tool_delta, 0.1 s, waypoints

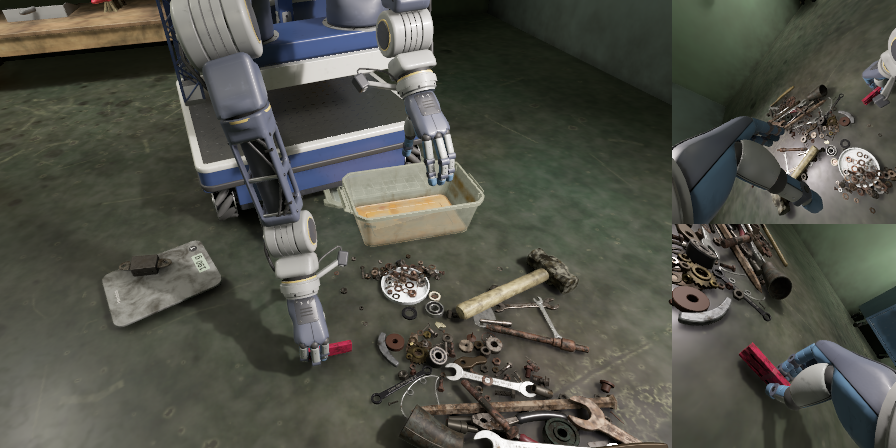R -59 643 446, 0 100 0, 22 0 -97, 4, tips 13 29 104, 18 45 105, 4 45 105, -11 39 103. L 126 387 637, 0 100 0, -35 0 94, 81, tips 13 10 103, 18 -89 104, 3 -89 105, -11 -90 102. Camera 666, -3 62 78, 100 5 0

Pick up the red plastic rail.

R498497470500500501496t502516494i499490495m500495497r500500500 L500501500500500500500
